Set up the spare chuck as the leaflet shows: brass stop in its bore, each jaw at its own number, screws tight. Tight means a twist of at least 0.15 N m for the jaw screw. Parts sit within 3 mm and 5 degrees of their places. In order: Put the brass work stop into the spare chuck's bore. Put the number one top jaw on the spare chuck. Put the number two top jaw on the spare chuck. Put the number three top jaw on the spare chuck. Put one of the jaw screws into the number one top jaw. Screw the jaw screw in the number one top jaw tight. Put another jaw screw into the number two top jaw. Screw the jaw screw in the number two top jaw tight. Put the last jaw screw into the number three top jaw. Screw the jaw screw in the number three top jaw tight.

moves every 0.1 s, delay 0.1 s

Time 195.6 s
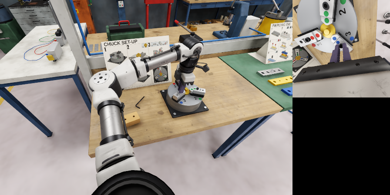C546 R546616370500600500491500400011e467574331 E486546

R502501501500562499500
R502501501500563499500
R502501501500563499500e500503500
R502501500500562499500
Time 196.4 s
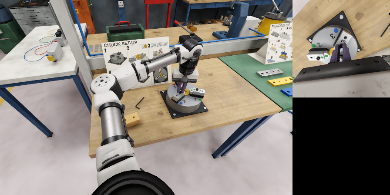C546 R546618371500600501409500542011e467577331 E486546

R501501500500536500500
R500501500500513500500
hold
R500500500
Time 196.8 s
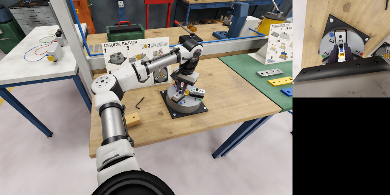C546 R547618371500600501420500560022e467577331 E486546

hold
R500499500500496500500
R500500500500476500500e498499499
R500500500500453500500
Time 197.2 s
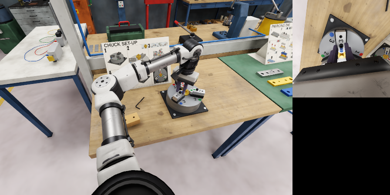C546 R547617371500600500408500540022e467577331 E486546

R500500500500442500500e498498499
R500500500500440500500
R500500500500439500500e498498499
R500500500500439500500
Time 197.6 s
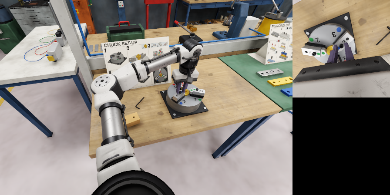C546 R547617371501600500411501454022e467576331 E486546

R500500500501440500500e498497499
R500500500501440500500
R500500500500440500500e498496499
R500500501500439500500
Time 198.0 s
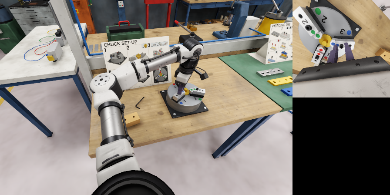C546 R547617371501600501479501402022e466575331 E486546

R500500501500439500500e501496500
R500501500500440500500
R500500500500440500500e498499499
R500499500500440499500e500495500
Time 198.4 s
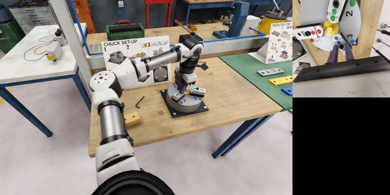C546 R547617371501600501554500416022e467574330 E486546

R500500499500440500500
R500501500500439500500
R500500500500439500500e500498500
R500500500500440500500
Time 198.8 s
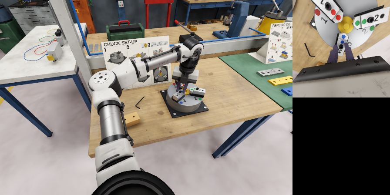C546 R547617371501600500599500489022e466573330 E486546

R500499500500440500500e499494499
R500501500500440499500
R500500500500439500500e499494499
R500500500500439500500
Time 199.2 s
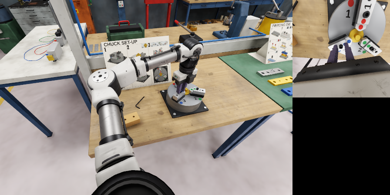C546 R546617371501600500571499570022e466571330 E486546

R500500500500440500500
R500500500500443500479e499495499
R500500500501460500500
R500500500501480500500
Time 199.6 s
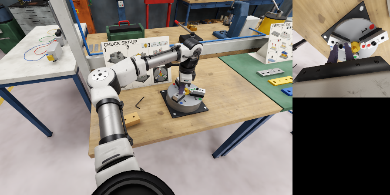C546 R547617371500600501503499600022e466569330 E486546

R500500500500493500500
hold
R500500501
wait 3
R500500501500525500500
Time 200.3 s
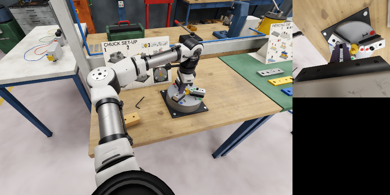C546 R547617370501600500496500600011e466569330 E486546

R500500501500550500500e499505500
R500500501500561500500
R500500501500562500500e499504500
R500500502500562500500
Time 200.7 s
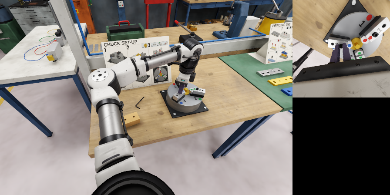C546 R547617370501600500560499580011e466571330 E486546

R500500502500562500500e500501500
R500500502500562500500
R500500502500563500500
R501500502500563500500e500503500
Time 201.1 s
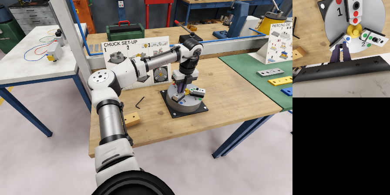C546 R546617370501600500600499503011e466573331 E486546

R501500502500562500500
R501500502501562500500e500501500
R501500502501562499500
R501500502500562499500e500501500
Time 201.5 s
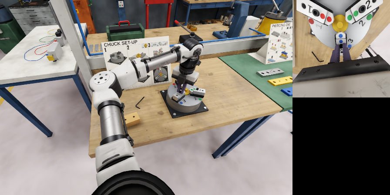C546 R546617370500600500565500424011e466574331 E486546

R501500502500562500500
R501500501500563500500
R502500501500563499500e500501500
R502500501500562499500
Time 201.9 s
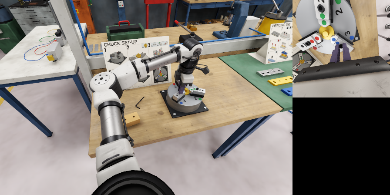C546 R546617370500600500480500402011e467574331 E486546

R501500501500562499500
R501500501500562499500e500501500
R501500500500562499500
R501501500500563499500e499502500
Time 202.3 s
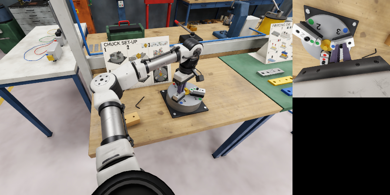C546 R546616371500600500411500454011e467574331 E486546

R501501500500563500500
R501501500500561500500
R501501500500557500510e500502500
R501500500500536500500
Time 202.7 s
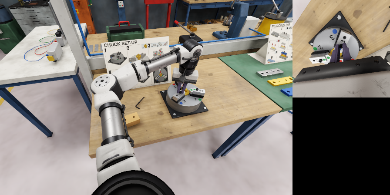C546 R546618371500600501409500541011e467577331 E486546

R500500500500514500500
hold
R500500500500496500500
R500500500500475500500
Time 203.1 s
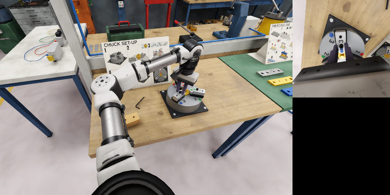C546 R547618371500600501419500559021e467577331 E486546

R500500500500453499500e500497500
R500500501500441499500
R500500500500439500500e500497500
R500500500500440500500
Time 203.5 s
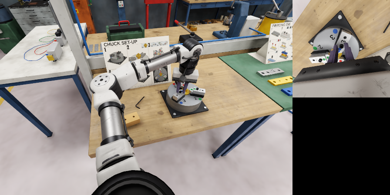C546 R547617371501600501400501496021e467575331 E486546

R500500500500440500500e500498500
R499500500500439500500
R500500500500439500500e500498500
R500500500500440500500
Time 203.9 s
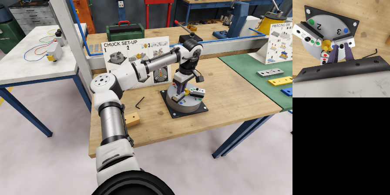C546 R547618371501600501440501420021e466576331 E486546

R500500500500440500500e501495500
R500500500500440500500
R500500500500440500500
R500499500500440500500e500497500
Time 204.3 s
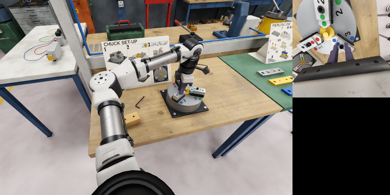C546 R547616371501600501534500406021e466574331 E486546

R500500500500439500500
R500500500500439500500e498497499
R500501500500440499500
R500500500500440500500e498497499
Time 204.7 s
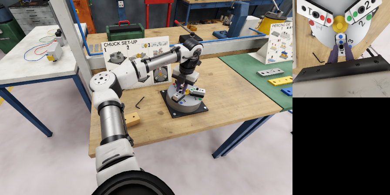C546 R547617371501600500590500457021e466574330 E486546

R500500500500439500500
R500499500500439500500e501494500
R500500500500440500500
R500500500500440500500e499495499
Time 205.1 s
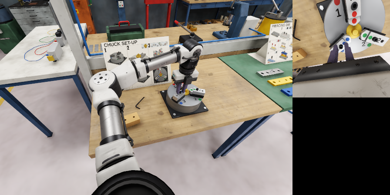C546 R546617371501600500585499553021e466572330 E486546

R500500500500440500500
R500500500500440500500e499494499
R500500500501443499479
R500500500501460500500
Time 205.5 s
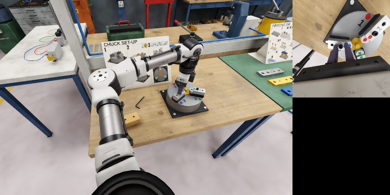C546 R547617371501600500525500597021e466570330 E486546

R500500500500480500500
R500500500500493500500
hold
R500500501
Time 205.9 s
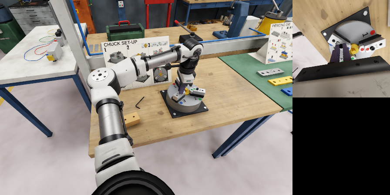C546 R547617370501600500496500600011e466570330 E486546

R500500501500500500500
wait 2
R500500501500524500500
R500500501500549500500e500501500
R500500501500560500500
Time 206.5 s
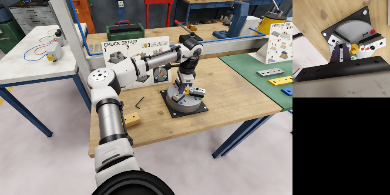C546 R547617370501600500530500596011e466570330 E486546

R500500501500561500500
R500500502500561500500e500502500
R500500502500561500500
R500500502500560500500
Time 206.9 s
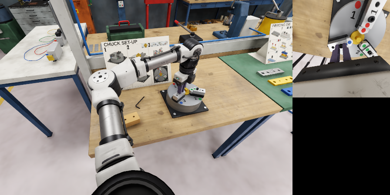C546 R547617370501600500588499548011e466572330 E486546

R500500502500560500500e501504501
R501500502501561500500
R501501502501561500500e500500500
R501501502500561499500
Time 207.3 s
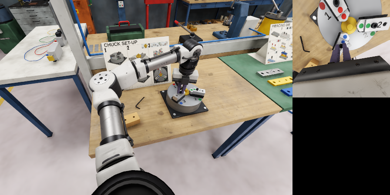C546 R546618370500600500593500463011e466574331 E486546

R501501502500561499500e500501500
R501501502500561500500
R501501502501561500500
R501501501501561499500e499503500
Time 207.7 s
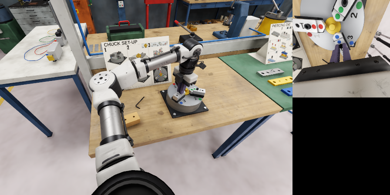C546 R546617370500600500520500402011e467575331 E486546

R502501501500561499500
R502501501500561499500e500502500
R502501501500561499500
R501501501500561500500e500502500
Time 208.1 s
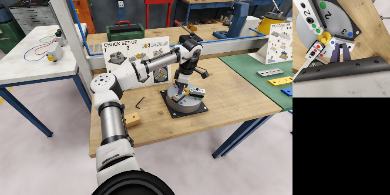C546 R546617371500600500446500416011e467575331 E486546

R501501501500561500500
R501501500500561499500e500499500
R501501500500561499500
R501501500500562500500
